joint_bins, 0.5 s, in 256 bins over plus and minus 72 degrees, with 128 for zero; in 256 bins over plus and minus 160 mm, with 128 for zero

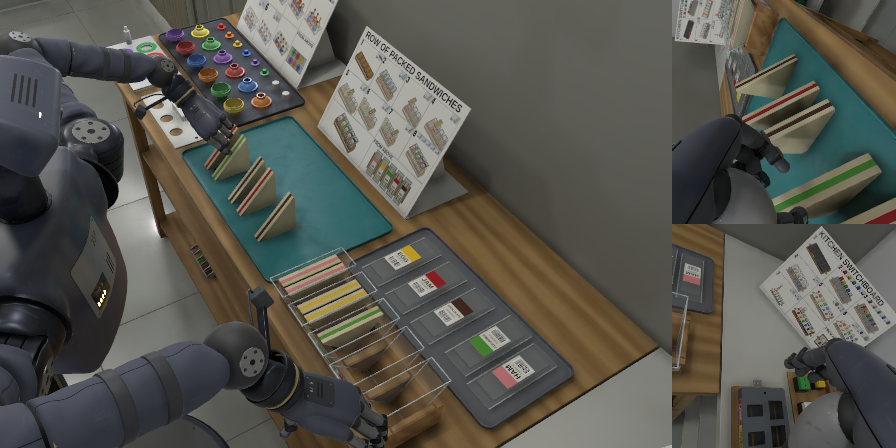R joints -15 131 23 121 96 -48 55, 492 -275 303, 0 0 -100, 100 0 0, 96, tips 15 -12 123, 21 106 124, 4 106 125, -13 107 122, -28 104 102. L joints 77 132 -104 105 145 -47 -130, 232 587 97, 44 26 -86, -50 86 0, 21, tips 15 -22 124, 16 -72 126, 6 -44 74, -10 -40 66, -21 -39 59. Torso joints 700. Base. Camera 492 -704 1111, 1 71 -71, 100 -1 0

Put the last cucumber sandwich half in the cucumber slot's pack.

128 128 128 128 128 128 128 255 128 128 128 128 128 128 128 128 128 128 128 128 128 128 128 140 123 115 122 122 130 127 40 128 125 128 127 132 128 128 128 128 128 128 128 128 128 128 129 128 128 128
